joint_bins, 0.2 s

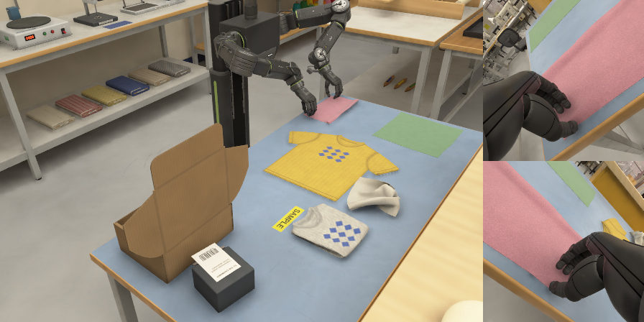R joints 100 39 -119 128 40 -72 104, 460 -102 13, 3 0 -100, 100 0 3, 19, tips 13 24 104, 18 55 105, 3 55 105, -10 56 102, -24 58 92. L joints 108 35 -129 129 42 -67 110, 457 109 13, 2 1 -100, -100 0 -2, 20, tips 13 -23 104, 17 -55 105, 3 -56 105, -10 -56 102, -23 -58 92. Torso joints 615. Base. Camera 1368 -1589 882, -56 63 -55, 76 65 -4

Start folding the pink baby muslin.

128 128 128 127 128 128 128 61 128 128 128 128 128 128 128 128 128 128 128 128 128 128 128 127 128 128 127 127 128 128 63 128 128 128 129 128 128 128 129 128 128 128 128 128 128 128 128 128 128 128
